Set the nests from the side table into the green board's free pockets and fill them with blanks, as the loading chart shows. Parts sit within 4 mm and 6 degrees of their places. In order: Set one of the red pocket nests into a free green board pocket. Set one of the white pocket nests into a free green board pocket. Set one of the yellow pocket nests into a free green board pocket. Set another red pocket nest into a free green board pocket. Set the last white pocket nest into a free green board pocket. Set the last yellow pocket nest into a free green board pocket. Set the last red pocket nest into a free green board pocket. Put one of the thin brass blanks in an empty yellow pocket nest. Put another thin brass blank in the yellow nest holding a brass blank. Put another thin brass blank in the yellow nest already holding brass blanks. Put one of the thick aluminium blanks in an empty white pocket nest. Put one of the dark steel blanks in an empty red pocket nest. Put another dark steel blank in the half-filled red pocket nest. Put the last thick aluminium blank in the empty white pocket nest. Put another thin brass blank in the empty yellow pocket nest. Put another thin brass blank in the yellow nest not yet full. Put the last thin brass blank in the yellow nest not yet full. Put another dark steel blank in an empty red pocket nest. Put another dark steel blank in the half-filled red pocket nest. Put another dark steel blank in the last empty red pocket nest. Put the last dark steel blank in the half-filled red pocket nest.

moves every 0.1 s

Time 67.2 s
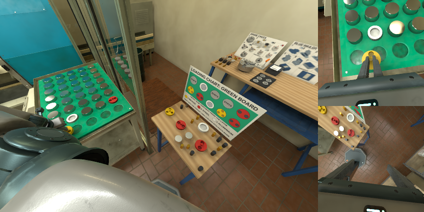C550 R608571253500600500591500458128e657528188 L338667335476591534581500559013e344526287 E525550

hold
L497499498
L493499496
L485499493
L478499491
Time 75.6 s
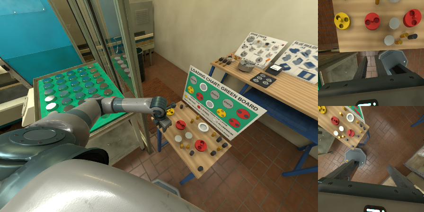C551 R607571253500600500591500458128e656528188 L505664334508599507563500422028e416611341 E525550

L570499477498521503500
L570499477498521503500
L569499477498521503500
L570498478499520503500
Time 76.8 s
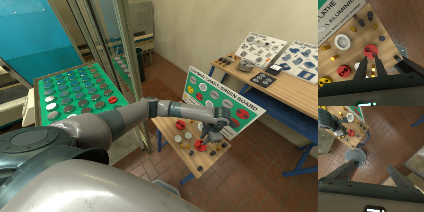C550 R607571253500600500591500458128e655528188 L565667316499600500512500401028e483609337 E525550

hold
hold
hold
hold
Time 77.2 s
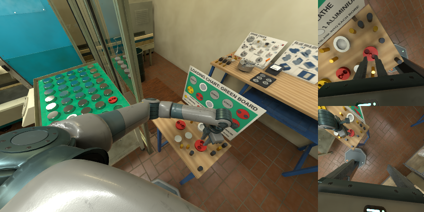C551 R607571253500600500591500458128e655528188 L567669316500600500512500401028e484610336 E525550

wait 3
L498499500
hold
L498499500
hold
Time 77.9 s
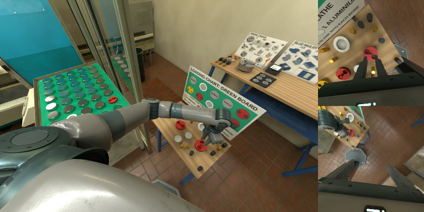C551 R607571253500600500591500458128e655528188 L567669316500600500512500401028e484610336 E525550

hold
L498504500
L498511501500501500500
L498519501
L498524501
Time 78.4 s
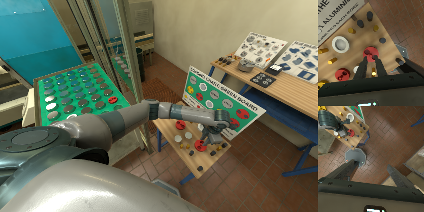C550 R607571253500600500591500458128e655528188 L566673316500600500511500401028e484611335 E525550

L498526500
L499525500
L499520500
L499515500
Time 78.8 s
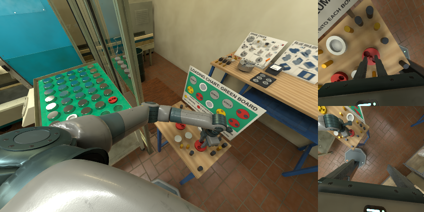C550 R607571253500600500591500458128e655528188 L566681316500600500511500401028e483614333 E525550

L499510499
L499506500
L499503499
hold
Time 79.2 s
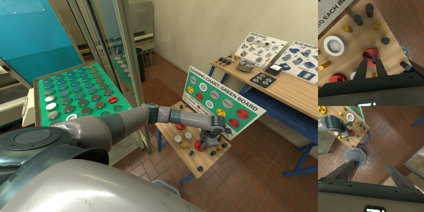C550 R607571253500600500591500458128e655528188 L566683316500600500511500401028e483615332 E525550

hold
L499499500500500500472
hold
hold
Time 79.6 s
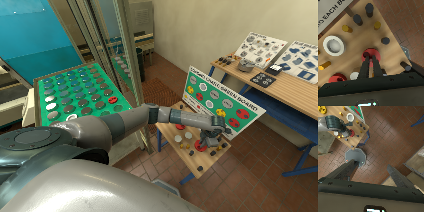C550 R607571253500600500591500458128e655528188 L567684316500600500511500401013e483615332 E525550

hold
L498498499
L498494499
L498489499e502493505
L499480500
L499473500
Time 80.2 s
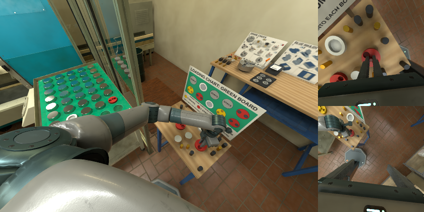C551 R607571253500600500591500458128e655528188 L566681316500600500511500401013e483614334 E525550

L499468499
L498467499
L498471500
L498478499
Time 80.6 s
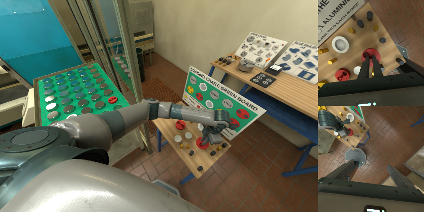C551 R607571253500600500591500458128e655528188 L566672316500600500511500401013e484610336 E525550

L498486500
hold
hold
L499498499
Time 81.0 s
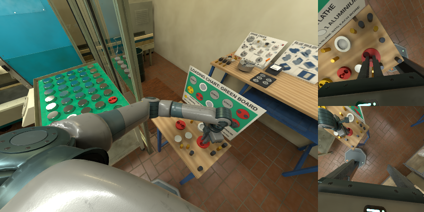C551 R607571253500600500591500458128e655528188 L566668316500600500511500401013e484609337 E525550

hold
hold
L498494500
L495489500
L486482503500498500500
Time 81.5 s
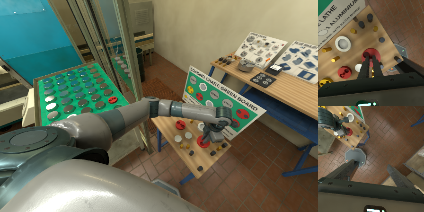C551 R607571253500600500591500458128e655528188 L566667316500600500511500401013e484608337 E525550

L475479505500496500500e482487517
L458481510500491500500e466485525
L444486513500486500500e453481530
L433492515499482500500e441484529
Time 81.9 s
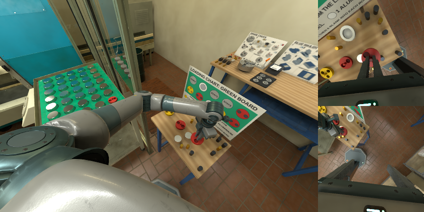C550 R607571253500600500591500458128e655528188 L553661320501600501522501402013e475604344 E525550

L427495516499479500500e433491523
L425497517499476501500e429498515
L425499516499475501500e427502508
L426499516500474501500
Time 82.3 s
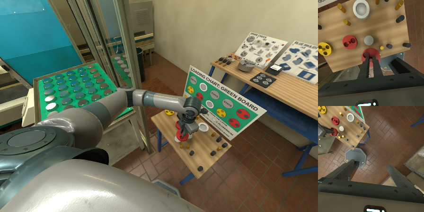C551 R607571253500600500591500458128e655528187 L530660325501600500546500411013e452603350 E525550

L426500516500474501500
L427500516500474501500
L428499515500474500500
L430499515500475500500
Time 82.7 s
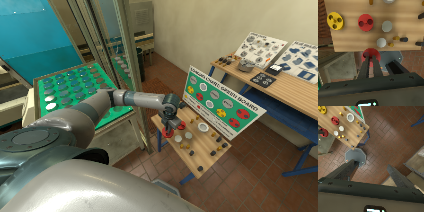C551 R607571253500600500591500458128e656528187 L507660330500600500570500428013e428603349 E525550

L431499514500475500500
L433499513500474500500
L434500512500474501500
L434499512500474501500e433478480
